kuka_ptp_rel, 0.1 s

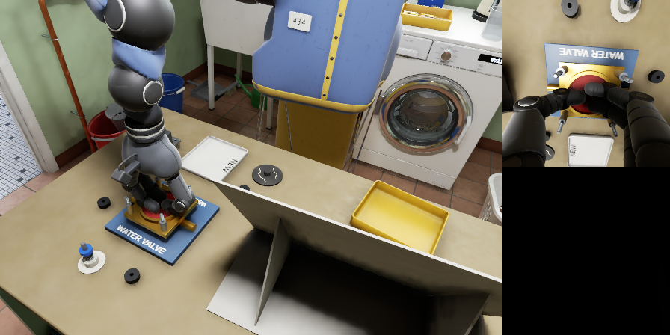R joints 119 31 -122 110 -67 18 -98, 726 -153 46, -1 0 -100, -12 -99 0, 0, tips 0 -13 158, 15 7 160, -15 12 160. Torso joints 580. Camera 1090 161 552, -71 -25 -66, -36 93 3

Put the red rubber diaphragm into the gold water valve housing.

GRIP(5.1)
SET_thumb({thumb_x 0.0, thumb_y -1.3, thumb_z 0.0})
SET_index({index_x 0.0, index_y 1.1, index_z -0.1})
SET_middle({middle_x 0.0, middle_y 1.1, middle_z 0.1})
